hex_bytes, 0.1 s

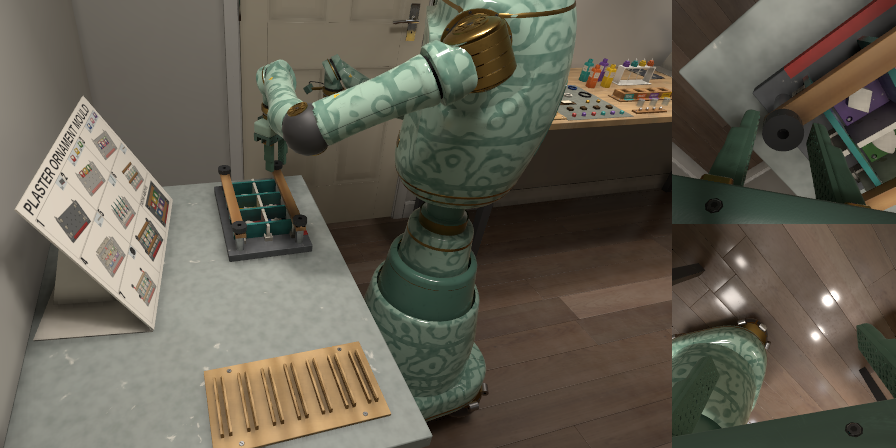R 39 688 1489, 0 100 0, 13 0 99, 110. L -99 594 1087, 1 100 0, -53 0 -85, 39. Base. Camera 679, 5 58 82, 100 -8 0

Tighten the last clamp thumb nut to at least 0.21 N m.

8008008008008008000008008008008067FE52CA4E800800800
